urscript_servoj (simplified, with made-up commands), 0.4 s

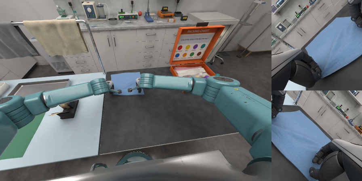R joints 72 28 -87 97 30 -73 78, 549 -89 14, 0 0 -100, 100 0 0, 17, tips 16 35 122, 21 62 123, 4 71 124. L joints 74 30 -89 98 30 -71 79, 551 100 13, 1 -1 -100, -100 1 -1, 0, tips 18 -52 117, 20 -59 123, 4 -62 122. Torso joints 274. Base. Head -8 52. Camera 155 -10 522, 61 -9 -79, -14 -99 0
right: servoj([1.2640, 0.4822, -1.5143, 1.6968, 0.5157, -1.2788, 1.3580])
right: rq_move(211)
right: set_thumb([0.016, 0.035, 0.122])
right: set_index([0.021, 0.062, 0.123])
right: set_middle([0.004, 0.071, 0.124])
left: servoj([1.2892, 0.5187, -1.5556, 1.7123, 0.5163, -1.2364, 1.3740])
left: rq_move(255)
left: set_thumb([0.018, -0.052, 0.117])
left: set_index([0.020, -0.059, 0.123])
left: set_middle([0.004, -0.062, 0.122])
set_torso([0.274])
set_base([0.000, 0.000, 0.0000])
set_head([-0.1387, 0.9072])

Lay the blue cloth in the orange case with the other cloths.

right: servoj([1.2621, 0.4815, -1.5151, 1.6962, 0.5167, -1.2803, 1.3582])
right: rq_move(182)
right: set_thumb([0.015, 0.025, 0.124])
right: set_index([0.021, 0.069, 0.125])
right: set_middle([0.004, 0.069, 0.126])
left: servoj([1.2887, 0.5186, -1.5545, 1.7106, 0.5175, -1.2357, 1.3724])
left: rq_move(245)
left: set_thumb([0.016, -0.043, 0.122])
left: set_index([0.021, -0.061, 0.124])
left: set_middle([0.004, -0.064, 0.125])
set_base([0.000, 0.000, -0.0001])
